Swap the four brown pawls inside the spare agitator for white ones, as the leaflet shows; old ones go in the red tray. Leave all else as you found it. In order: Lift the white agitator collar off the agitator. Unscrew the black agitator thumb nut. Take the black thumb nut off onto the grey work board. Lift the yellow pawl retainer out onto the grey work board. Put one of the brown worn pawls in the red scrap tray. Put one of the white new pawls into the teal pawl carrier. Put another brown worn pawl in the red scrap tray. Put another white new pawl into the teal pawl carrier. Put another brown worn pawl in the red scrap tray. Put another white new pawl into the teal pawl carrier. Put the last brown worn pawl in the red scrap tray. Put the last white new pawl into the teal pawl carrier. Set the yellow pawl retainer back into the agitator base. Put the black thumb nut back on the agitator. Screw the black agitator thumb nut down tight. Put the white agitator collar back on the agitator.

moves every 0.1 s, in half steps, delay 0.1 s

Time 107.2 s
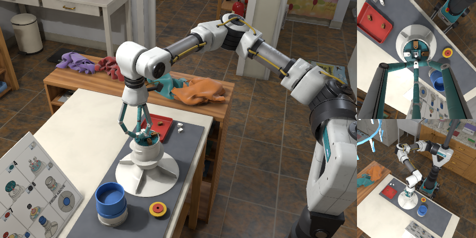C539 R469694462500600500490500400011t500487698i510505699m490505699e546622512

R501510498
R501512498
R503510499
R503510497
R503510497
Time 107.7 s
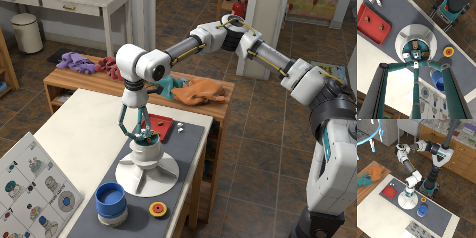C539 R469696462500600500486500401011t500487698i510505699m490505699e546623513

R501512498
R501508498
hold
Rt501510497i488489494m506496498
Rt501511496i486488493m508495497
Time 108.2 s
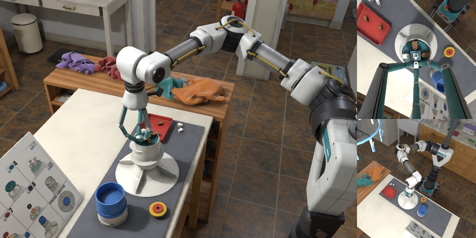C539 R469698462500600500486500401010t500487698i510505699m490505699e546624513

Rt501513496i485487492m510494496
Rt501513496i484486492m510493496
R502494496t501512496
R502482496t501512496i485486492e503486497
R504464500500508500500t501512496e505480498
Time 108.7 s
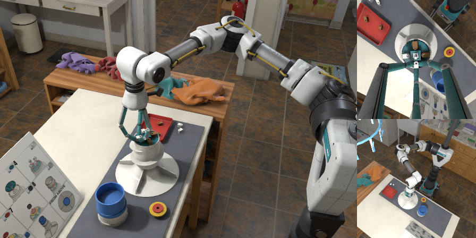C539 R469698462500600500486500401010t500487698i510505699m491504698e546624513

R506440505500520500500t501508498i490490495m504497499e512468499
R523436528500544500500t501508498
R545446562500570500500t501510497i489489494
R566466591500590500500t501510497m505497498
R580482611500602500500e591488585
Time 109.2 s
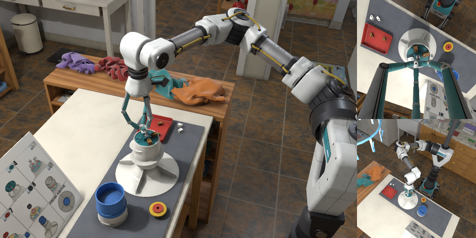C539 R473688468500600500460500408011t500487699i510505699m490504699e550619515

R583496617500606500500e596494583
R581510618501608498500t501511496i488488494m507496497e599500578
R575526615501608498500t501513496i486487493m509495496
R569542615501608498500t501510497i489489495m505497498
R563556614501606498500t501509497
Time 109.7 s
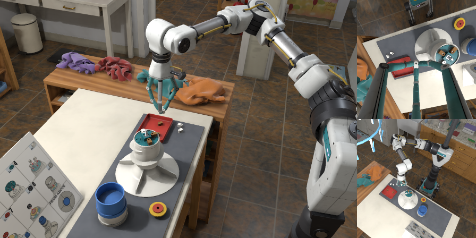C539 R489689493500600500408500462010t500487699i510505699m491504699e570617532

R559566612501606498500t501510497e583540555
R557570611501606498500t501510497e581544550
R557568611503608499500e583540544
R560568610503608499500e579546540
R557568611502608501500e578546535
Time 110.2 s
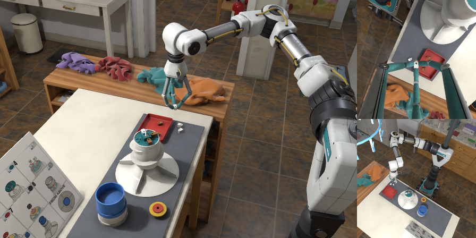C539 R501703517501600500407501537010t500487699i510505699m491504699e587625544

R555574606502608501500e572548530
R553584601502608501500e564546524
R543600579503596499500
R529614553503578499500t501512496i486488493m508496497
R514614526502552501500t501513495i485486492m509495496
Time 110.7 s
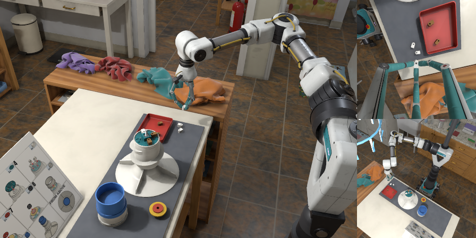C539 R512721538501600500457501590010t500487699i510505699m491504699e601634550

R507600510502528501500t501512496i486487493m507496497
R504574502t501509498i489489495m504498499
R503548497t501508498
R502528496t501510497
R502518496499500502500m505497498
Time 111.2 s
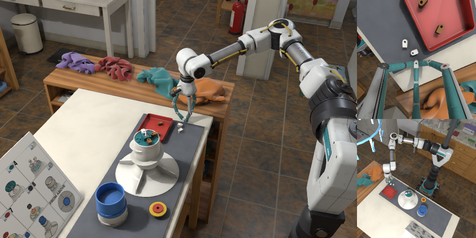C539 R513739541501600500474500596011t500487699i510505699m491505699e601641550

R502510496
hold
hold
hold
Rt501507498i491492496m503498499
Rt500502499i497497499m501499500
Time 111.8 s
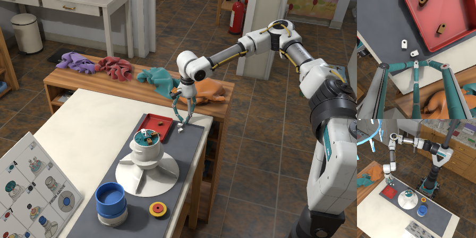C539 R513741540500600500474500596011t500487699i510505699m491505699e601642550

Rt500499500i501500500m499500500
Rt500499500i501500500m499501500
Rt500499500i502501500m498501500
Rt500498500i502501500m498502500
Rt500495500i505503500m495503500
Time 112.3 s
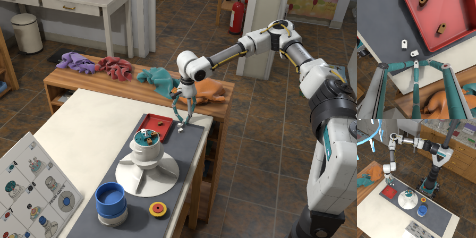C539 R513741540500600500474500596015t500484699i513506699m489506699e601642550

Rm495503500
Rt500498500i503502500m496503500
Ri501501500
hold
R501496498
R501494498
R501486498
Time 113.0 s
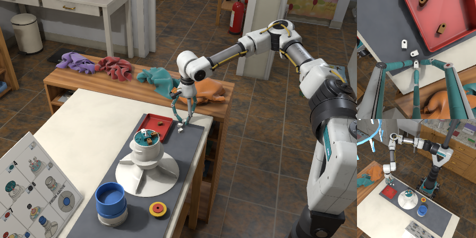C539 R513741540500600500474500596027t500480699i517509700m483510699e601642550

R501478498
R502470496
R502464496
R502462496
R502464496
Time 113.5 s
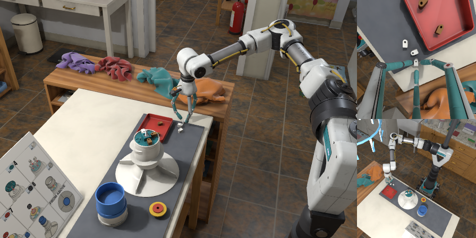C539 R513737540500600500474500596027t500480699i517509700m483510699e601641551

R502476496
hold
hold
R501496498
hold
hold
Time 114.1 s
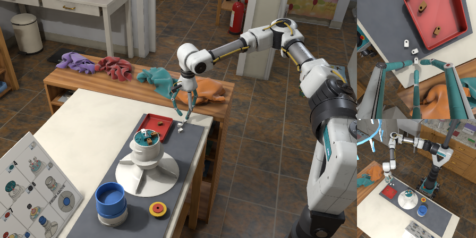C539 R513733540500600500474500596027t500480699i517509700m483510699e602640551

R500510496500498500500
R500522491500496500500
R500532491
R499532493
R500528496
R502522496
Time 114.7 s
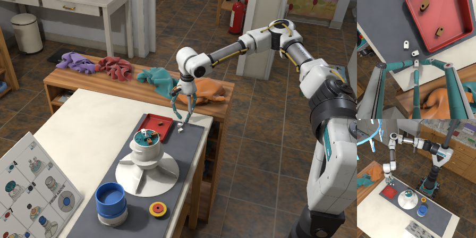C539 R512738539501600500472500596027t500480699i517509700m483510699e601641550

hold
hold
hold
hold
Rt500504500i495498500m504498500
Rt500510500m508495500
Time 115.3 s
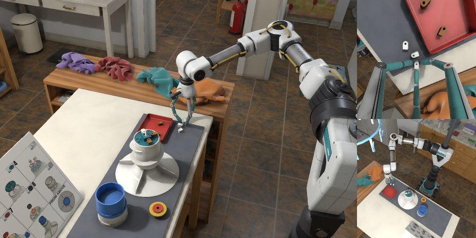C539 R512741539501600500472500596026t500480699i517509700m483510699e600642550

Rt500504500i496498500m504498500
Rt500504500i496497500m504498500
Rt500502499i495497498m503498498
Rt500507498i491495497m508495497
R501492498t500508497i490494495m510494496
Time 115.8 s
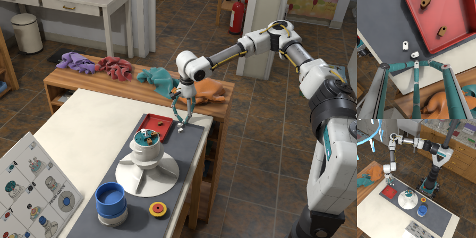C539 R512741539501600500472501596013t500487699i511507699m490506699e600642550

R501484498t500508497i489493495m510494496
R501466498t500508497
R502446496502498501500m510495496e509484500
R498422490502476501500i490492496e507476499
R493400477500438500500e503470497
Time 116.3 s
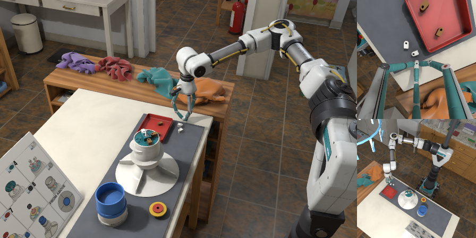C539 R512735539500600500471500596011t500488698i510507699m491505698e601641551

R481390454500402500500e484468493
R469390429501382498500e466462487
R460398409501374498500t500510497i488491495m512494496e447458481
R453406400501372498500t500511496i486490494m513493495e436458476
R451412395499370497500t500512496i485490493m514492494e434460472
